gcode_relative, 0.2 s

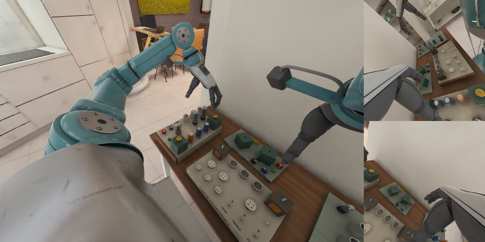R 406 50 345, 0 0 -100, 100 0 0, 96, tips 15 -12 123, 21 106 124, 4 106 125. L 415 361 279, 0 11 -99, -42 90 10, 96, tips 15 12 123, 21 -106 124, 4 -106 125. Base. Head 54 43. Camera 114 67 556, 42 59 -68, 81 -58 0

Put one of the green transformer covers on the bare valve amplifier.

T2 G91 G1 X10.7 Y-12.3 Z-22.0 A-3.0 B0.3 C-6.5 S96.0
